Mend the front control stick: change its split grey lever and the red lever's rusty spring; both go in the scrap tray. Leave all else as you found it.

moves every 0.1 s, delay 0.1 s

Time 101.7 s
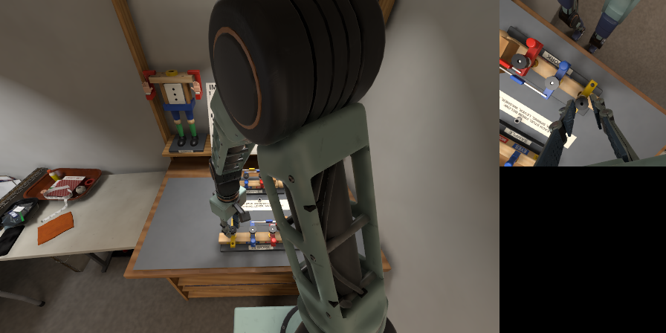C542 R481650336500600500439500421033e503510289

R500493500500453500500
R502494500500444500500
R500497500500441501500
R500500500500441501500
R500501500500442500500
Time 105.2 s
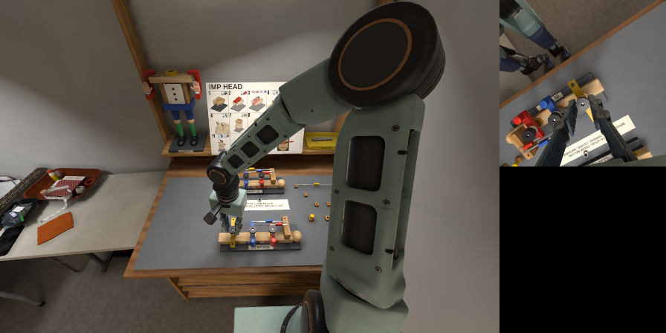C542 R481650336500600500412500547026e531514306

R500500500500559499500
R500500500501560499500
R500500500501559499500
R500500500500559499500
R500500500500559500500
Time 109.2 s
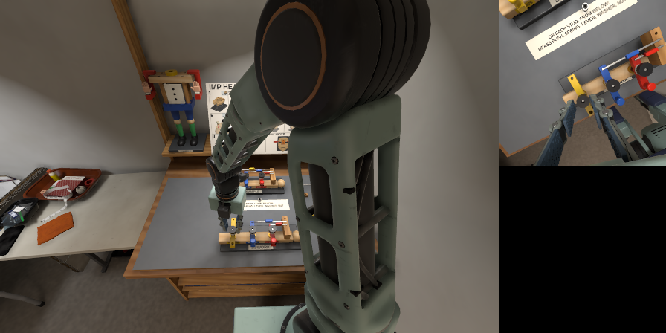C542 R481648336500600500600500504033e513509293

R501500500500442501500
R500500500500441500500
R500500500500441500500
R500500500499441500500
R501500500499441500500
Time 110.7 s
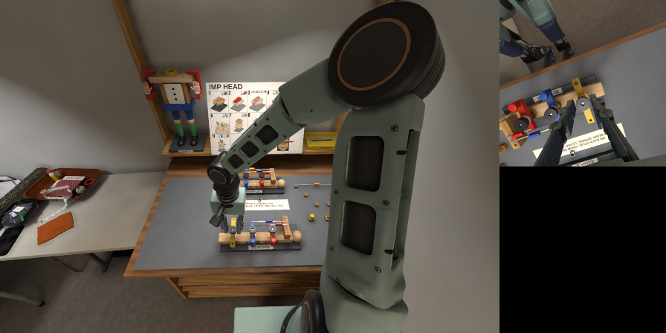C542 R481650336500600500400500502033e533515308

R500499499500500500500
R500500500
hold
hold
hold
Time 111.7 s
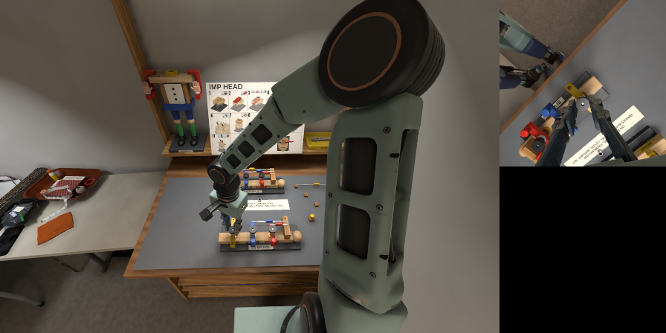C542 R481650336500600500425500566026e527513304

R500500500500559499500
R500500500500559500500
R500500500500559499500
R500500500500559499500
R500500499501559499500
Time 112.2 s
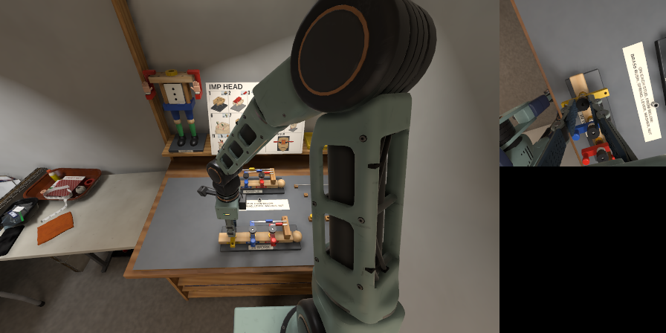C542 R481650336500600500526500597026e519511299

R500500499501559499500
R500500499500559499500
R500500499500558500500
R499500499500559500500
R499500499500559499500
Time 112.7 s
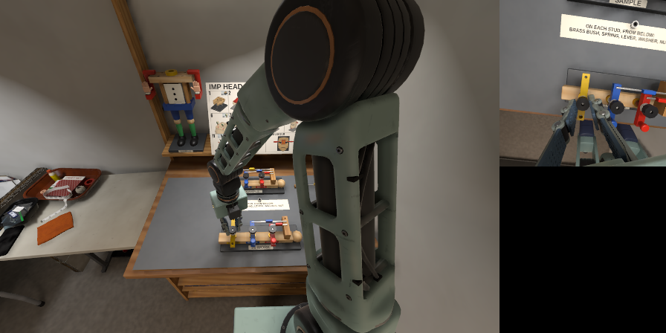C542 R481650336500600500598500519026e513510295

R499500499500559499500
R499500499500558499500
R499500499500559500500
R499500499500559499500
R499500499500558499500
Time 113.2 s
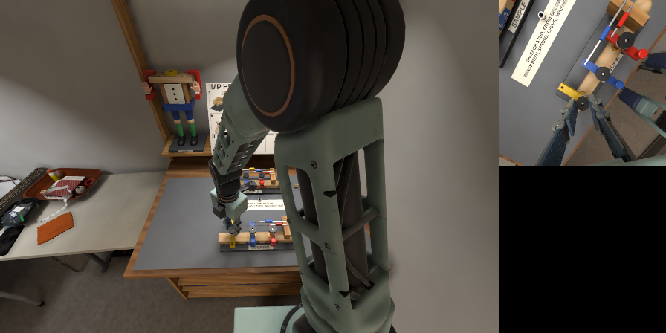C542 R481650336500600500560500420025e507510291

R499500499500559499500
R499500499500560499500
R499500499500559499500
R499500499500559499500
R499500499500546499500
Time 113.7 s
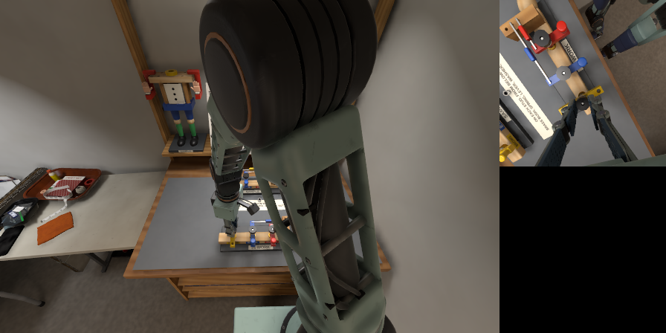C542 R481650336500600500455500411025e500510287

R498500499500522500500
hold
hold
R499500499500499500510
R499500499500499500508
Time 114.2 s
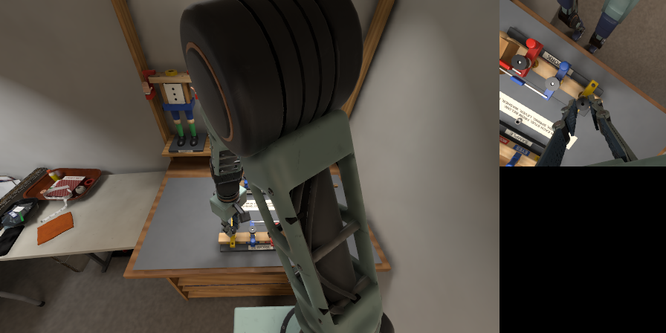C542 R481650336500600500438500422025e499510286

hold
R500500500
R500499500500495500500
R500495500500475500500
R500492500500453500500
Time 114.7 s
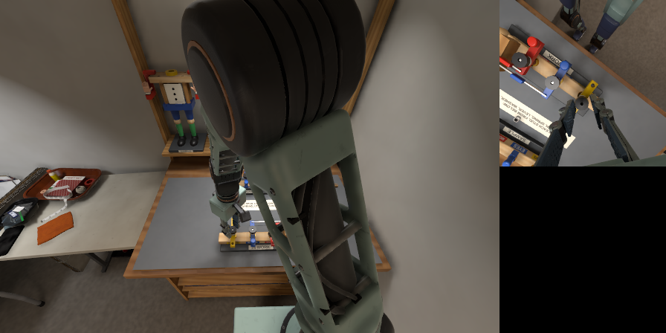C542 R481650336500600500452500412033e501510286

R500494500500443500500
R500499500500442500500
R500500501500441501500
R501500500499441501500
R501500500500442500500
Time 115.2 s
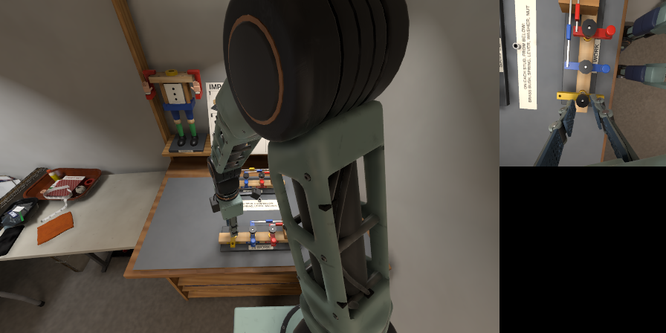C542 R481648336500600500556500417033e507509289

R500500500500441500500
R500500500499441500500
R500500500499441500500
R500501500500442501500
R500500500500441501500
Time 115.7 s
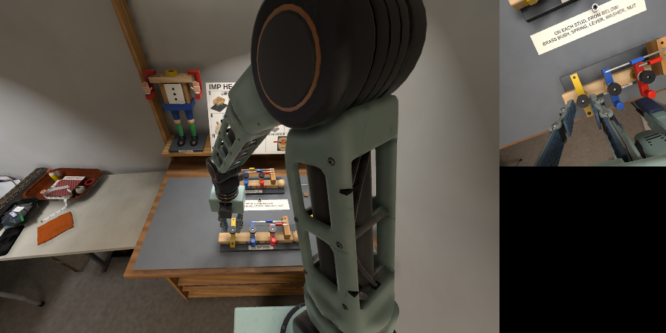C542 R481648336500600500599500514033e512509292

R500500500500441500500
R500500500499441500500
R500500500499442500500
R500500501500442501500
R501500500500441501500
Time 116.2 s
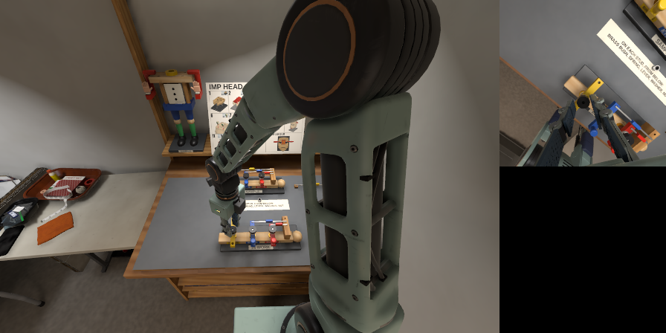C542 R481648336500600500531500595033e518509296

R501500500500441500500
R500500500500441500500e515503511
R500501500499442500500
R501502500499442500500
R500504500500441500500
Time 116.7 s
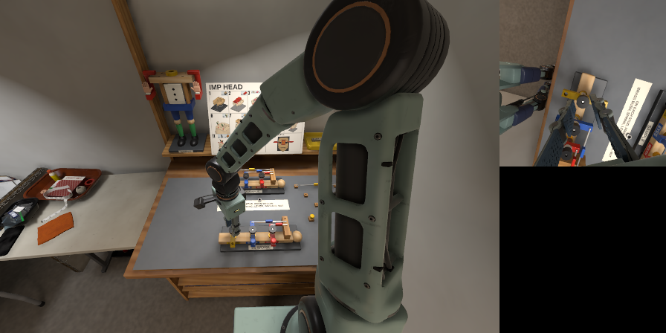C542 R481649336500600500428500570033e526511302

R500505500500441501500
R500505500499445501500
R500504500499465500500
R499501500500489500467
hold
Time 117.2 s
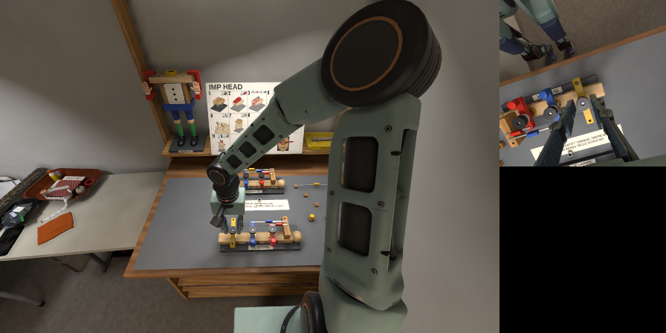C542 R481651336500600500400500501031e531515307

hold
R500500500
hold
hold
R500500500500504500500
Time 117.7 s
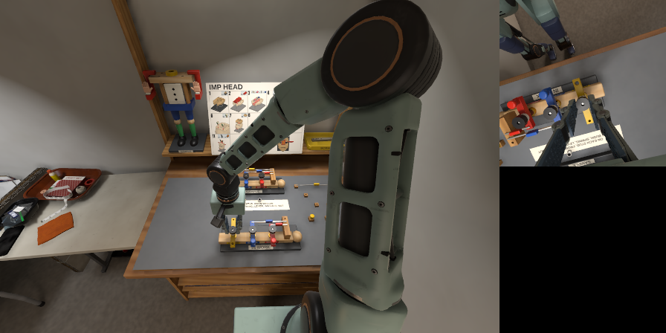C542 R481651336500600500400500502026e531515307

R500500500500525500500
R500500500501547500500
R500500500501557499500
R500500500500559499500
R500500500500559500500
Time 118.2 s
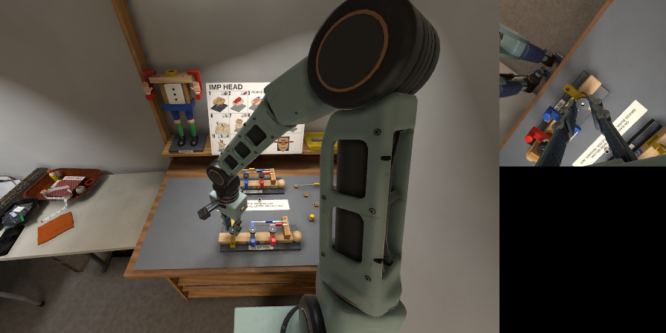C542 R481651336500600500433500574026e525512303

R500500500500559499500
R500500500500559499500
R500500500501558499500
R500500499501558499500
R500500499500559500500
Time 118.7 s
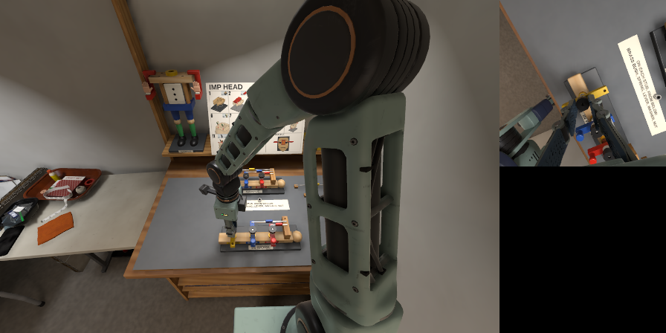C542 R481651336500600500537500593025e517510298

R499500499500558500500
R499500499500559499500
R499500499500559499500
R499500500500559500500
R499500500500559499500
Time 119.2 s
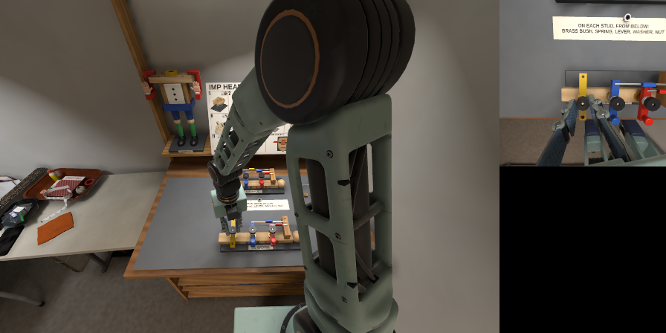C542 R481651336500600500600500508025e511510294

R499500499500558499500
R499500499500559499500
R499500499500559499500
R499499499500559499500
R499499499500559499500
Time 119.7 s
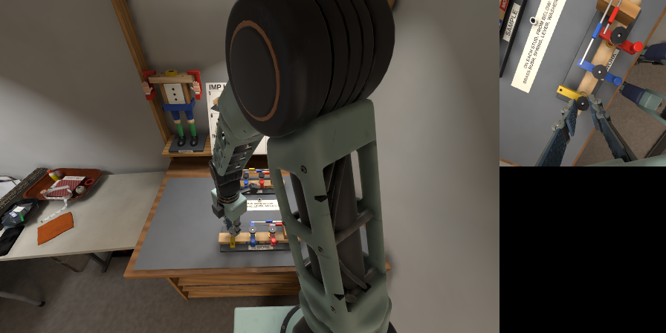C542 R481651336500600500550500414025e505510290

R499499499500558499500
R499499499500558499500
R499499499500558500500
R498499499500555500500
R498499499500535499500
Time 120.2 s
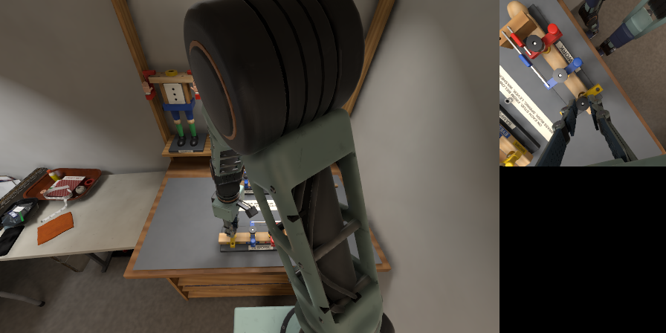C542 R481651336500600500447500415025e498511286

R498499499500512500500
hold
hold
R498499499500499500510
R498499499500499500508
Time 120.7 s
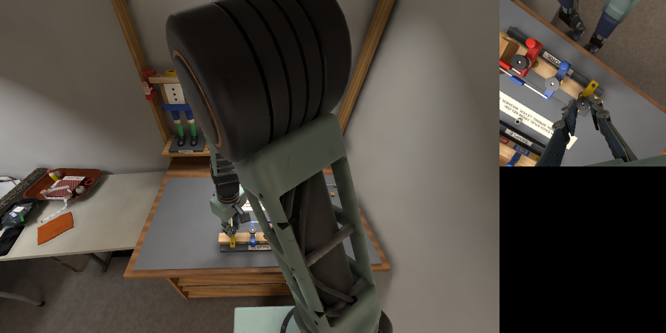C542 R481651336500600500438500422026e497511285

hold
hold
R501500500500496500500
R501496500500475500500
R501493500500453500500
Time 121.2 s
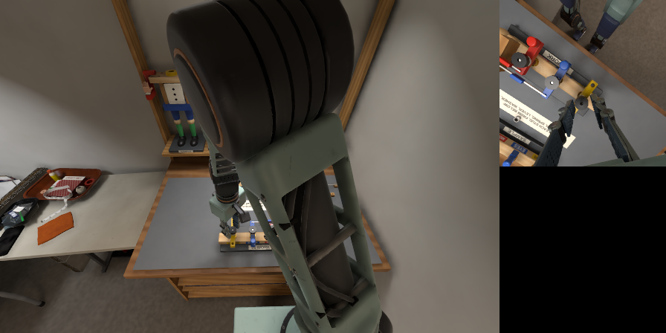C542 R481650336500600500452500412033e499510285

R500494500500443500500
R500498500499441500500
R500500501499441500500
R500500501500442501500
R500500500500441501500
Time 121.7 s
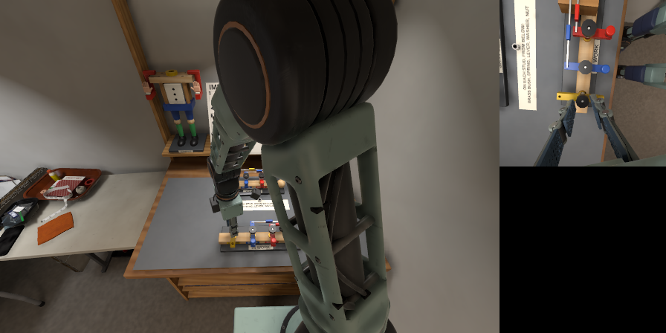C542 R481649336500600500556500417033e506509288

R501500499500441500500
R500500500499441500500
R500500500499442500500
R500500500500441501500
R500500500500441501500
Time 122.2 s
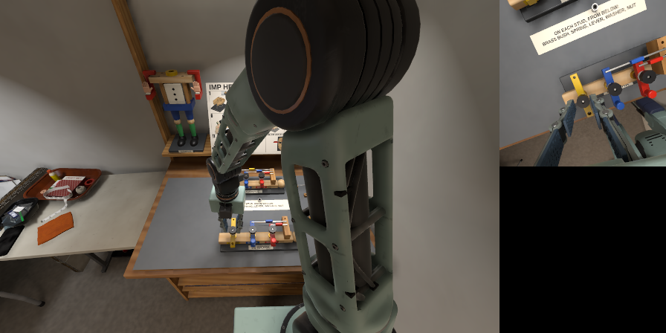C542 R481649336500600500599500514033e511509292

R501500500500441500500
R500500500499441500500
R500500500499441500500
R500500501500440500500
R500500500500441501500
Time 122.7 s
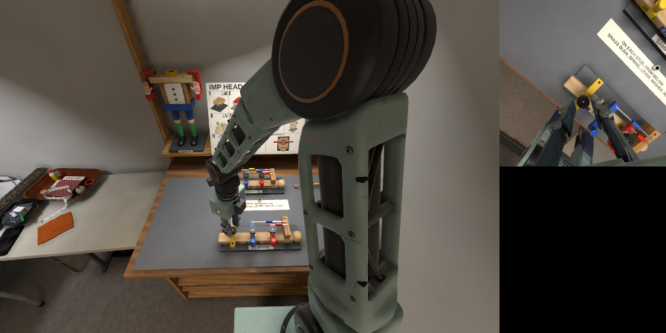C542 R481648336500600500531500595033e517509296

R500500499499441501500
R501501500499441500500
R500501501500442500500
R500502500500441501500
R500503499500441501500
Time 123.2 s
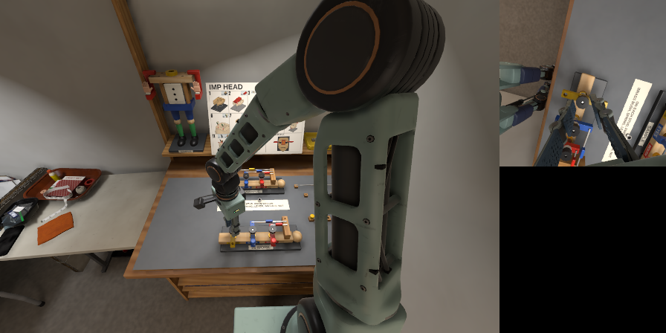C542 R481649336500600500428500569033e524511300

R500505500500441500500
R500506500500445500500
R500504501500465500500
R501501500500488500467
R500500500500499500500
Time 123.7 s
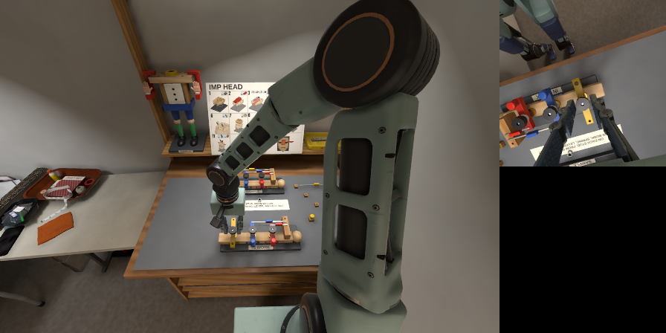C542 R481651336500600500400500501032e528514305

hold
hold
hold
hold
R500500500500504500500
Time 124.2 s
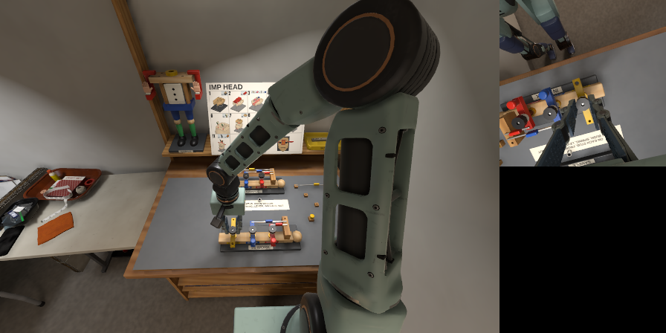C542 R481651336500600500400500502026e528514305

R500500500500524500500
R500500500500545500500
R500500500500554500500
R500500500500557500500
R500500500501557499500
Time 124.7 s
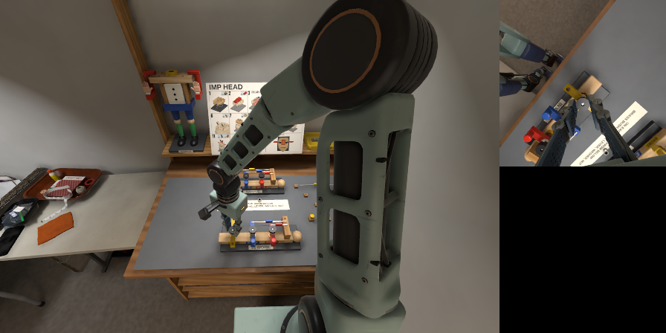C542 R481651336499600500430500572026e523512302

R500500500501557499500
R500500500500557499500
R500500500500557500500
R500500499500557499500
R500500499500557499500
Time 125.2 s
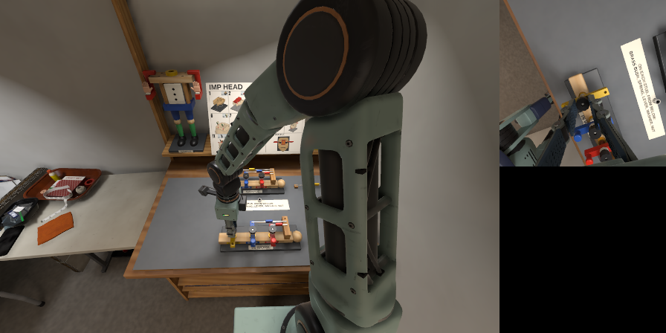C542 R481651336500600500531500595026e516510297

R500500499501556499500
R500500499501557499500
R499499499500558499500
R499499499500556500500
R499499499500556500500
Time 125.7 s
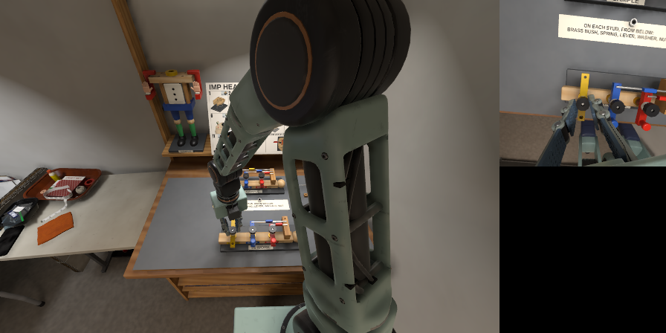C542 R481651336500600500598500518026e510510293

R499499499500557499500
R499499499500556499500
R499499499500557499500
R499499499500558499500
R498499499500559500500
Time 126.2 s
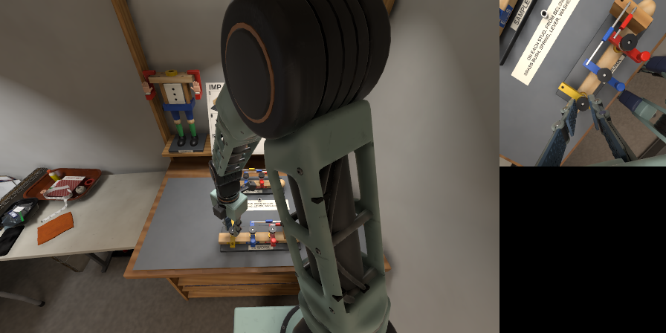C542 R481651336500600500564500423026e504510290

R498499499500559500500
R500500500500556500500
R501500500500534500500
R501500500500512500500
hold
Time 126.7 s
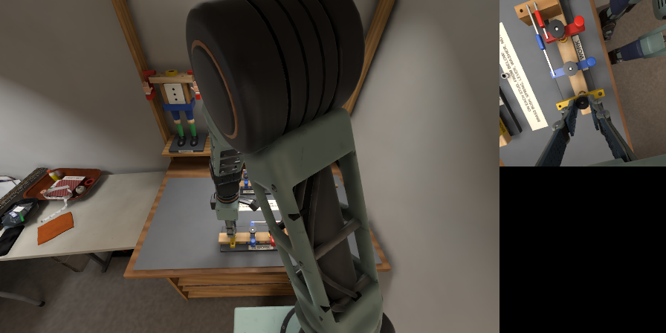C542 R481651336500600500496500400025e500510287

hold
R501500499500518499500
R500500499500532499500
R500500499500525500500
hold
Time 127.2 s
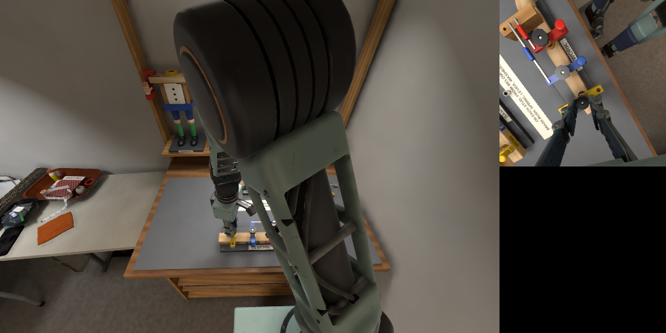C542 R481651337500600501469501405026e498511286

hold
R501500499499502500510
R501500499499502500507
R500500499
hold
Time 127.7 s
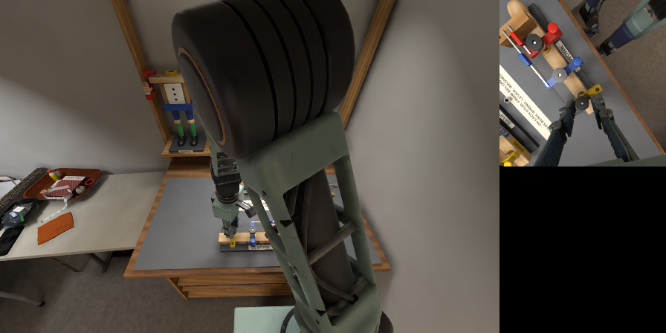C542 R481651336499600500466500406033e498511286

R500499500
R500492500
R502486499500497500500
R510484497500484500500
R520486495500470500495
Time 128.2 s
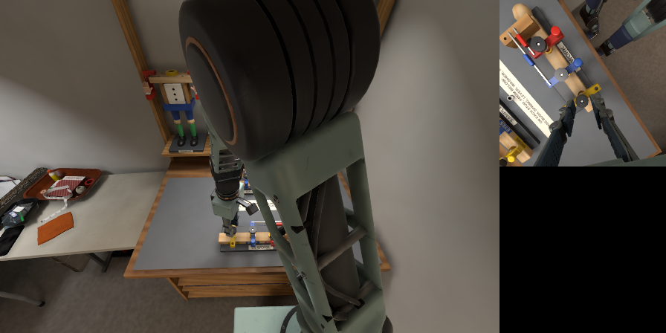C542 R483646336500600500476500403033e502508283

R527490494500459500500
R531494492500452500500
R532497492500450500500
R532498492500449500500
R533499492500448500500
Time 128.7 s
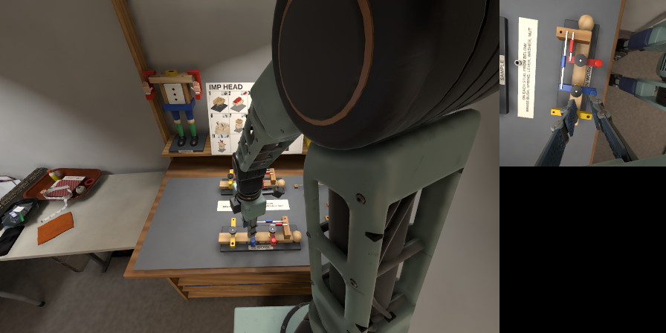C542 R499643332499600500559501420028e516504279

R532501491500449500500
R532503491500449500500
R529505493500452499500
R522508495500464499500
R513510496499478499500
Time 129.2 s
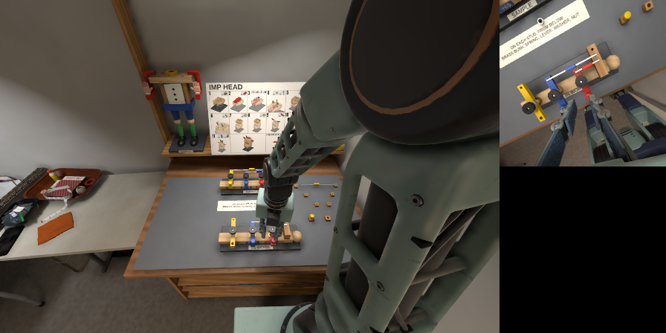C542 R515645328500600500600500493028e523503277

R506507499499490500500
R502503500500497500500
R500500500
hold
R500501500
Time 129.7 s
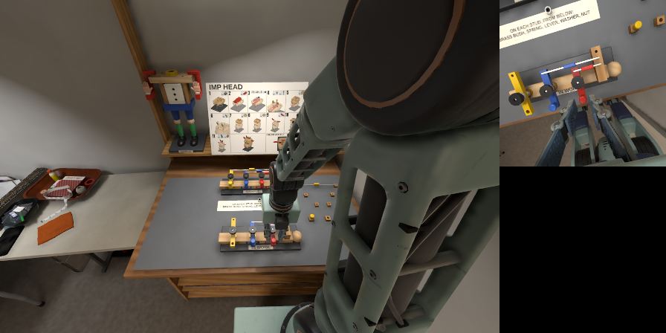C542 R517647327500600500600500502028e523503279

R500507501
R500512501
R500513500
R501509500
R501505500
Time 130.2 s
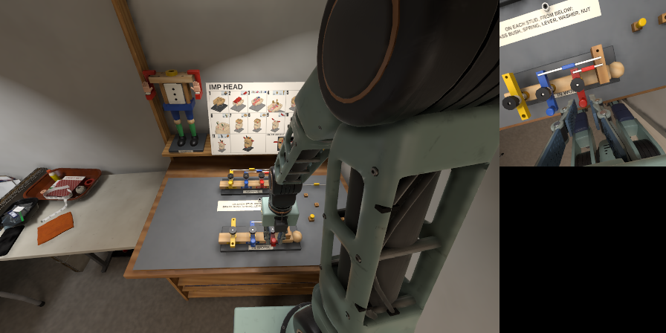C542 R517652327500600500600500502028e521505285

hold
hold
R500500500500500500472
hold
hold
hold
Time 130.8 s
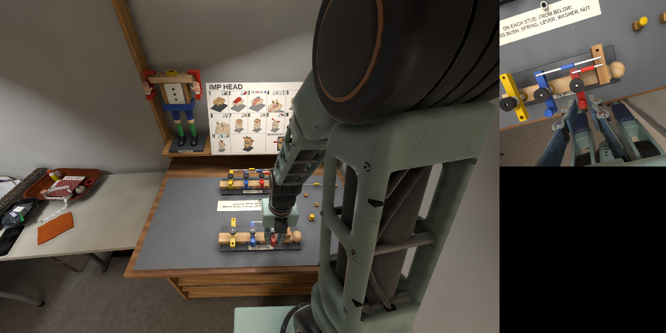C542 R517652327500600500600500502017e520505285

hold
hold
R500498500
R499491500
R500482500
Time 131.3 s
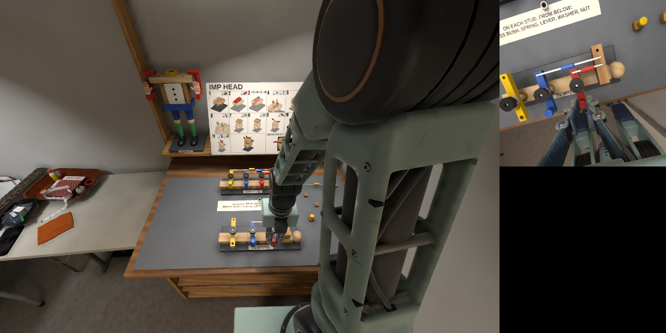C542 R517651327500600500600500502015e521504283

R502476500
R506476502
R518482508
R532490514
R542498519
